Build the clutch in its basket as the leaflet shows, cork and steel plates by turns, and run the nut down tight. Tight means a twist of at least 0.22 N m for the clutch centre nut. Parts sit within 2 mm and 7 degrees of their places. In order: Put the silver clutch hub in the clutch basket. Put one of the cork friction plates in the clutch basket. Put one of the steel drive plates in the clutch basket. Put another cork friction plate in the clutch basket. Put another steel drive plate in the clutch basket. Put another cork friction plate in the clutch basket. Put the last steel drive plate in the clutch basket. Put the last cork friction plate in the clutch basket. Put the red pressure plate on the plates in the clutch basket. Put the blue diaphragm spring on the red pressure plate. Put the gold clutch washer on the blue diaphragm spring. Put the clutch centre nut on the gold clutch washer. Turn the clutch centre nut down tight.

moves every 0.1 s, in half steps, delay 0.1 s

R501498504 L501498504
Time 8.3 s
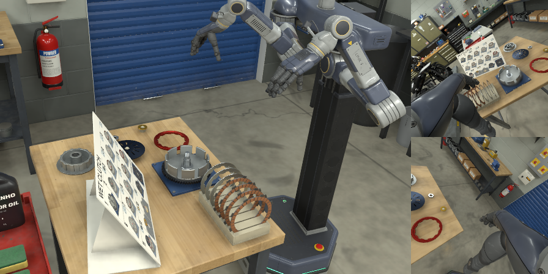C532 R511658651502600491418507556096t515488623i521606624m504606625r487607622l472604602e594651651 L571647562488599504589509545096t515512623i521394624m504394625r487393622l472396602e651656555

B503501503
B510504512
B520509523
B530513534
R496504493 L496504493 B538517544
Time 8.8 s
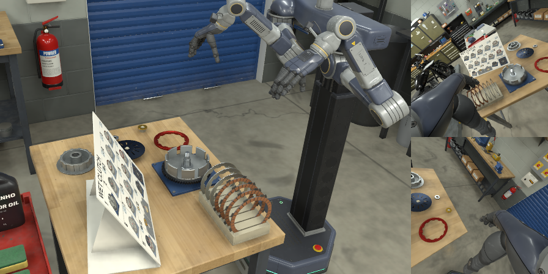C532 R508657642502600491415507552096t515488623i521606624m504606625r487607622l472604602e591651647 L573646556487599503586509550096t515512623i521394624m504394625r487393622l472396602e651656553

B545520553
B550523559
B553525562
B554526564
B554525564
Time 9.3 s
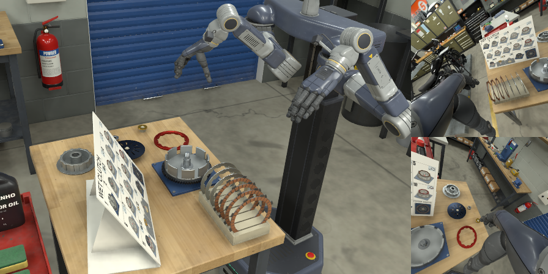C532 R500658594504600492406507533096t515488623i521606624m504606625r487607622l472604602e581651620 L581647524487599501574509567096t515512623i521394624m504394625r487393622l472396602e659656540

B552524562
B548522557
B542520550
B535516542
B527511532
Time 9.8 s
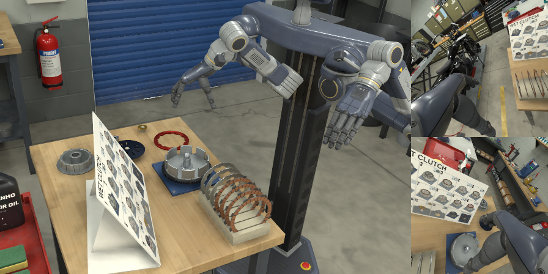C532 R502658547506600493401507512096t515488623i521606624m504606625r487607622l472604602e576651588 L597647496487599499558509581096t515512623i521394624m504394625r487393622l472396602e670656527

B517507520
B508503508
hold
hold
hold
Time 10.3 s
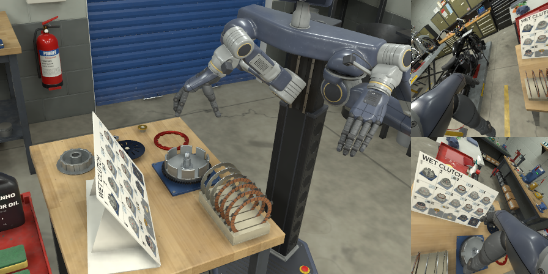C532 R504658536506600493400507507096t515488623i521606624m504606625r487607622l472604602e576651578 L601647490487599498554509584096t515512623i521394624m504394625r487393622l472396602e673656524

hold
hold
hold
hold
hold
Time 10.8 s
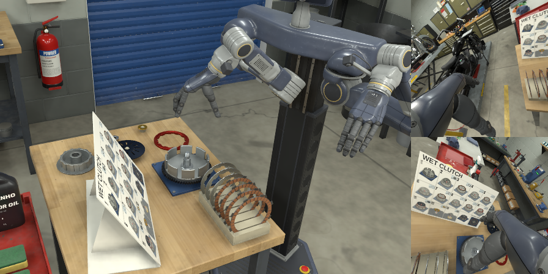C532 R504658536506600493400507507096t515488623i521606624m504606625r487607622l472604602e576651578 L601647490487599498554509584096t515512623i521394624m504394625r487393622l472396602e673656524

hold
hold
Rr500499500
Ri501500500m501500500r500482501l500495503
Ri502500500r501452490l503467506
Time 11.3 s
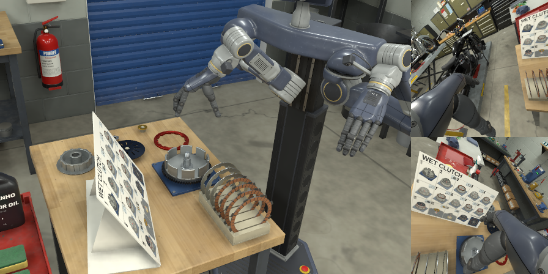C532 R504658536506600493400507507096t515488623i521606624m504606625r487606622l472604602e576651578 L601647490487599498554509584096t515512623i521394624m504394625r487393622l472396602e673656524

Rm502500500r502437461l507440489
Ri502500500r502455449l507442460
Rr501481459l502469454
Rr501497483l501494469
Rr501500496l501501491
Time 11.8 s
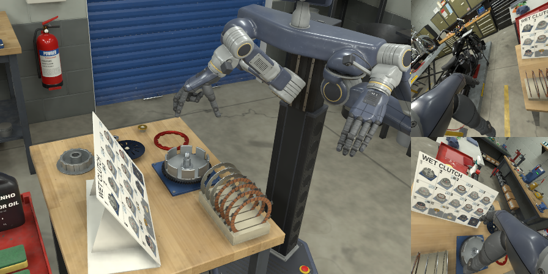C532 R504658536506600493400507507096t515488623i524605624m506606625r489540572l478538566e576651578 L601647490487599498554509584096t515512623i521394624m504394625r487393622l472396602e673656524

Rr500501495l501501496
R499498502
R496496501496502501500l500500498
R493492498494502501500r500500499
R490490494490502501500e486508493
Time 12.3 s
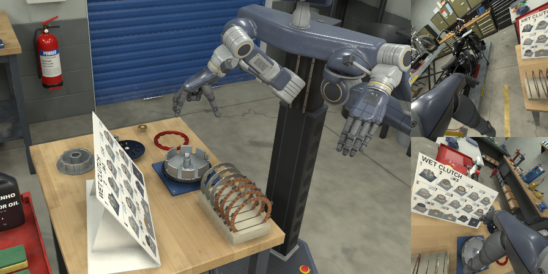C532 R504657536506599491401506508096t515488623i524605624m506606625r490540566l479539560e576651578 L601647490487599498554509584096t515512623i521394624m504394625r487393622l472396602e673656524

R487486489486504502500e479510489
R482482486484506502500e477512489
R481476482480506503500e474508488
R479472481476506504500e470512487
R478470479474504505500e465514486
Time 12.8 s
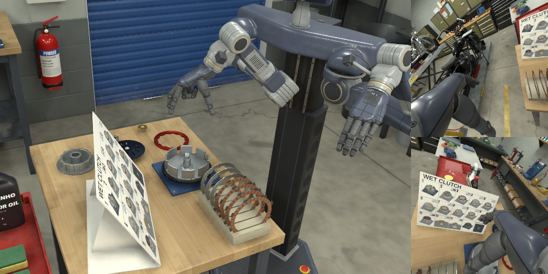C532 R500652530503597477401506511096t515488623i524605624m506606625r490540566l479539560e571653576 L601647490487599498554509584096t515512623i521394624m504394625r487393622l472396602e673656524

R475466475472504505500e459516486
R475464473470506504500e457514486
R477460473470504504500e451520488
R478458471469502506500e448522489
R480458470468500504500e442522490
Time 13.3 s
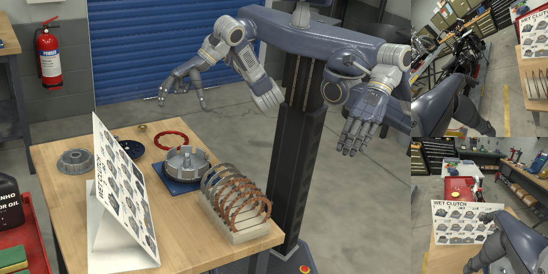C532 R493642521497588452401505514096t515488623i524605624m506606625r490540566l479539560e560658572 L601647490487599498554509584096t515512623i521394624m504394625r487393622l472396602e673656524

R484460469468500504500e436522492
R488462468470498504500e437522496
R493470465472494503500e434522498
R497476466475492500500e428522502
R502486467477490498500e425524507
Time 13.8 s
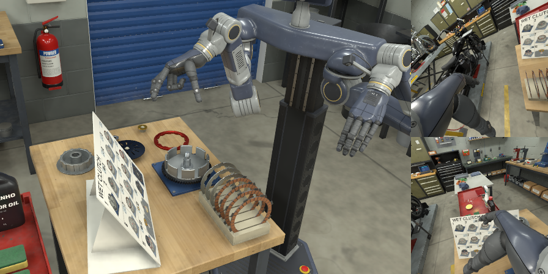C532 R490632510496572430401505511096t515488623i524605624m506606625r490540566l479539560e543664571 L601647490487599498554509584096t515512623i521394624m504394625r487393622l472396602e673656524

R502496468481488497500e421524512
R499508473485488498500e418528519
R492518484491486498500e412528527
R477524498496484499500e402522535
R456522515497486505500e396522547
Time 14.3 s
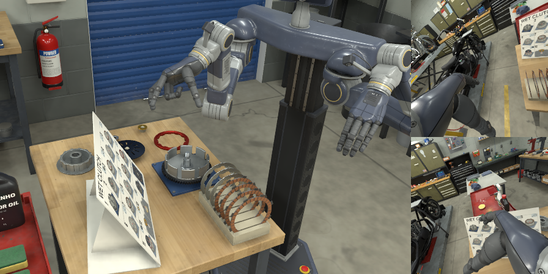C532 R489634502505562422400507499096t515488623i524605624m506606625r490540566l479539560e521671575 L601647490487599498554509584096t515512623i521394624m504394625r487393622l472396602e673656524

R439514536502486514500e399520557
R428504556504488524500e403514564
R421494572506488531500e407512571
R419492581509488535500e415510578
R422494584513490534500e422506584
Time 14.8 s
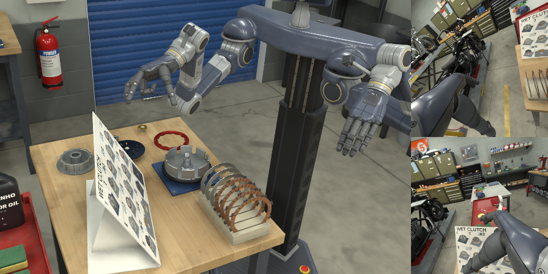C532 R471636515501566425402488488096t515488623i524605624m506606625r490540566l479539560e494675591 L601647490487599498554509584096t515512623i521394624m504394625r487393622l472396602e673656524

R427502585517490533500e432502588
R431510586518490530500e441508593
R436518587520490528500e449506600
R440524588523490525500e456504602
R444528589524492521500e466502602
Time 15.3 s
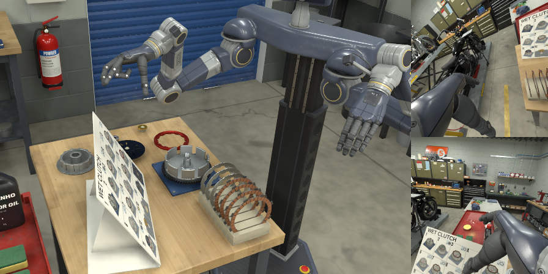C532 R451639537487576436411463474096t515488623i524605624m506606625r490540566l479539560e476677615 L601647490487599498554509584096t515512623i521394624m504394625r487393622l472396602e673656524

R451530589523492517500e475500603
R459530589522492515500e483500603
R465534588522492513500e493502601
R470534586522490513500e501502599
R477534586521490511500e507502593
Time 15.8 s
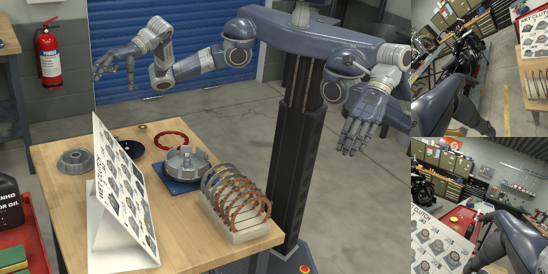C532 R439649561479585452420457459096t515488623i524605624m506606625r490540566l479539560e470678644 L601647491487599498554509584096t515512623i521394624m504394625r487393622l472396602e673656524

R482536583518492508500e514502587
R487534580518492506500e519500584
R493534576517492504500e524500578
R498532573515494502500e527500574
R503530567513494503500e529500567
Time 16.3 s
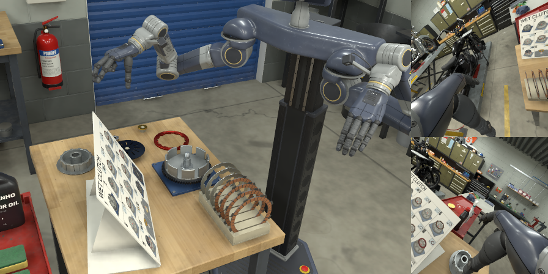C532 R435659583476591466426460445096t515488623i524605624m506606625r490540566l479539560e475678668 L601647491487599498554509584096t515512623i521394624m504394625r487393622l472396602e673656524

R506528563513494501500e530498560
R507526558510494499500e532500554
R507524552508494500500e533500549
R510522547508494500500e532500543
R511518543508494500500e528498538
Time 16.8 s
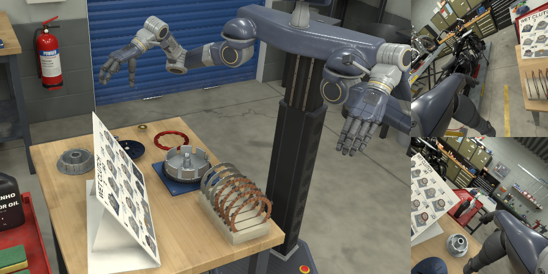C532 R436666599476594474430465438096t515488623i524605624m506606625r490540566l479539560e484679685 L601647491487599498554509584096t515512623i521394624m504394625r487393622l472396602e673656524

R509516537506496499500e524498531
R510514532504498499500e523500527
R509512527504498499500e520500522
R508508523e517498518
R506506517502498500500e514498513
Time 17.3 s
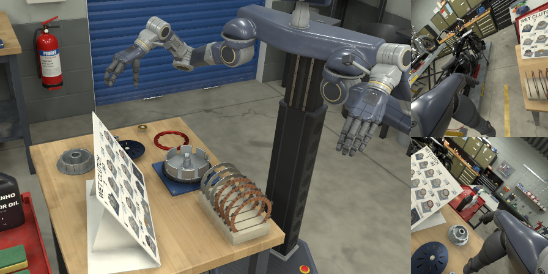C532 R439671608478595478432469434096t515488623i524605624m506606625r490540566l479539560e491679693 L601647491487599498554509584096t515512623i521394624m504394625r487393622l472396602e673656524

R505504513e510500508
R504502507500498500500e505500505
hold
hold
hold
hold
